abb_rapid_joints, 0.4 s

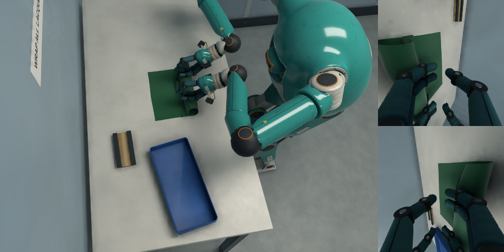R joints 102 49 -86 134 20 -98 -74, 514 -62 73, 84 4 -54, -54 -4 -84, 15, tips 0 -17 145, 12 16 146, -12 14 146. L joints 102 51 -86 133 -160 91 102, 524 50 76, 83 -11 -55, 54 -8 84, 15, tips 0 17 146, 12 -15 146, -12 -15 146. Torso joints 389. Base. Camera 666 757 1197, -12 -44 -89, -99 16 5
T_ROB_R: MoveAbsJ [101.6,49.3,-85.9,133.7,20.3,-97.7,-74.2], vmax, fine, tool0;
T_ROB_R: g_MoveTo 15.0;
T_ROB_R: Set_thumb [0.0,-17.2,145.3];
T_ROB_R: Set_index [11.5,15.7,146.4];
T_ROB_R: Set_middle [-11.5,14.2,146.4];
T_ROB_L: MoveAbsJ [102.3,51.2,-85.6,132.5,-159.5,90.7,102.3], vmax, fine, tool0;
T_ROB_L: g_MoveTo 14.8;
T_ROB_L: Set_thumb [0.0,17.0,145.8];
T_ROB_L: Set_index [11.5,-15.0,146.4];
T_ROB_L: Set_middle [-11.5,-14.8,146.5];
Set_torso [389.3];
Set_base [0.0,0.0,0.0];

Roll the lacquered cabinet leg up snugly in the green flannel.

T_ROB_R: MoveAbsJ [101.2,49.2,-88.8,130.0,12.2,-95.5,-74.0], vmax, fine, tool0;
T_ROB_R: g_MoveTo 19.9;
T_ROB_R: Set_thumb [0.0,-17.4,145.4];
T_ROB_R: Set_index [11.5,17.9,147.4];
T_ROB_R: Set_middle [-11.5,21.6,148.3];
T_ROB_L: MoveAbsJ [119.1,48.9,-107.5,128.5,-163.6,83.6,119.7], vmax, fine, tool0;
T_ROB_L: g_MoveTo 20.0;
T_ROB_L: Set_thumb [0.0,16.6,145.9];
T_ROB_L: Set_index [11.5,-21.0,148.0];
T_ROB_L: Set_middle [-11.5,-18.7,147.4];
Set_torso [388.2];
